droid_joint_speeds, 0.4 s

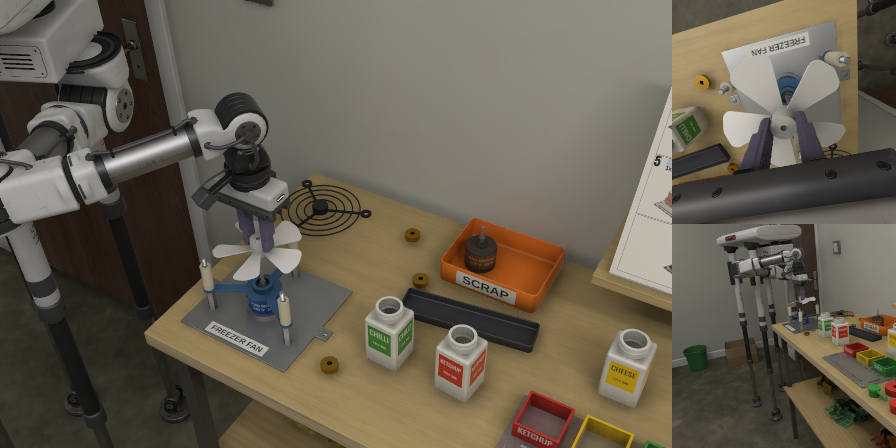R joints 95 98 -76 124 104 -97 -35, 570 -203 165, 0 0 -100, -91 41 0, 27. Torso joints 647. Base. Camera 883 -1124 998, -15 75 -64, 99 16 -5

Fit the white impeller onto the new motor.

[0.03, -0.09, -0.19, 0.12, -0.18, 0.13, 0.03, 0.99, 0.001, 0.000, 0.000, 0.000]
